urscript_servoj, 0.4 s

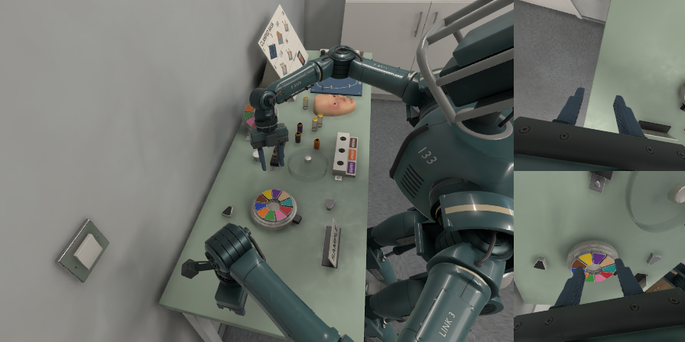R joints 94 29 -94 82 -67 80 -69, 493 -69 918, -17 32 -93, -87 -50 -1, 48. L joints 100 67 -88 98 -85 101 -148, 450 368 971, 0 0 -100, 0 -100 0, 47. Torso joints 323. Base. Camera 305 584 1620, 24 -64 -73, -96 -26 -9
servoj([1.6422, 0.5072, -1.6368, 1.4281, -1.1627, 1.3983, -1.2106]) # right
rq_move(143) # right
servoj([1.7421, 1.1616, -1.5373, 1.7047, -1.4780, 1.7551, -2.5891]) # left
rq_move(145) # left
set_torso([0.323])
set_base([0.000, 0.000, 0.0000])

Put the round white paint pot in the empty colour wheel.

servoj([1.7053, 0.4759, -1.7450, 1.1892, -1.3554, 1.5138, -1.6118]) # right
servoj([1.7385, 1.1623, -1.5392, 1.7062, -1.4800, 1.7504, -2.5887]) # left
set_torso([0.325])
set_base([0.000, 0.000, 0.0001])
